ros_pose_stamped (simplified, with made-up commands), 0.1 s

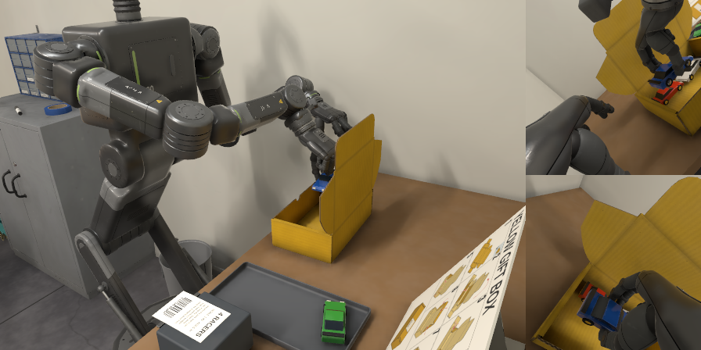R 469 168 916, 0 0 -100, 100 4 0, 35, tips 15 22 124, 23 71 125, 6 72 125, -10 43 56, -22 42 51. L 403 343 936, 33 -10 -94, -90 26 -35, 96, tips 15 13 123, 24 -106 124, 6 -106 125, -10 -40 66, -21 -40 59. Base. Camera 928 -730 1390, -54 73 -41, 82 58 -5
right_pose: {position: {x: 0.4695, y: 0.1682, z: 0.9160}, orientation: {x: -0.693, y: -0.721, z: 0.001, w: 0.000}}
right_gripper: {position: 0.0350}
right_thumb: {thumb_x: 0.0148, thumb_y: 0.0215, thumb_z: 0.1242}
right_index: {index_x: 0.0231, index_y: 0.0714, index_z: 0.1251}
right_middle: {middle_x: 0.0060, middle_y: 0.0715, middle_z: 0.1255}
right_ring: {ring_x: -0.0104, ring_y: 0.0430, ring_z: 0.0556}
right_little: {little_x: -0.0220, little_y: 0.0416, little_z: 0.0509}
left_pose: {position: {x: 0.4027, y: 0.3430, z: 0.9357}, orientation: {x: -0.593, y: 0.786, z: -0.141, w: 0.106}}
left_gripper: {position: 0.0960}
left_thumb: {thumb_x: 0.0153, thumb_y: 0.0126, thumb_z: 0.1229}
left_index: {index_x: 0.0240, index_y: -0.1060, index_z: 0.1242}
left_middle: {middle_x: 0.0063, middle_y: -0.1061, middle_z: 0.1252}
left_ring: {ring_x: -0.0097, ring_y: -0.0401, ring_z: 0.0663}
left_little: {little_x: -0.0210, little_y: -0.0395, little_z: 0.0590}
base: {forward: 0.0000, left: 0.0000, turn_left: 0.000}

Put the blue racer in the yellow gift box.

right_pose: {position: {x: 0.4699, y: 0.1681, z: 0.8880}, orientation: {x: -0.693, y: -0.721, z: 0.002, w: 0.000}}
right_gripper: {position: 0.0200}
right_thumb: {thumb_x: 0.0162, thumb_y: 0.0381, thumb_z: 0.1202}
right_index: {index_x: 0.0223, index_y: 0.0638, index_z: 0.1231}
right_middle: {middle_x: 0.0058, middle_y: 0.0623, middle_z: 0.1230}
right_ring: {ring_x: -0.0107, ring_y: 0.0434, ring_z: 0.0554}
right_little: {little_x: -0.0215, little_y: 0.0416, little_z: 0.0509}
left_pose: {position: {x: 0.4026, y: 0.3430, z: 0.9356}, orientation: {x: -0.592, y: 0.786, z: -0.141, w: 0.106}}
left_thumb: {thumb_x: 0.0154, thumb_y: 0.0127, thumb_z: 0.1232}
left_index: {index_x: 0.0238, index_y: -0.1061, index_z: 0.1237}
left_middle: {middle_x: 0.0061, middle_y: -0.1064, middle_z: 0.1255}
left_ring: {ring_x: -0.0098, ring_y: -0.0401, ring_z: 0.0657}
left_little: {little_x: -0.0215, little_y: -0.0395, little_z: 0.0584}
base: {forward: 0.0001, left: 0.0000, turn_left: 0.000}
